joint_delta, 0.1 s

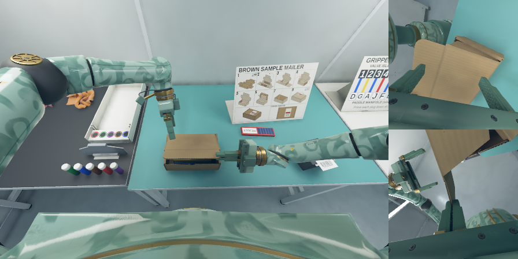R joints 71 46 -132 97 -128 -63 158, 317 -89 189, -1 100 0, -60 0 -80, 2. L joints 88 17 -111 69 153 -99 -6, 421 86 206, -50 -14 -86, 85 12 -51, 107. Torso joints 490. Base. Head 0 55. Camera 98 0 667, 57 0 -82, 0 -100 0

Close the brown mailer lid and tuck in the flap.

R500501500500501500501498 L432381551312549321504503 B500500500 E500500
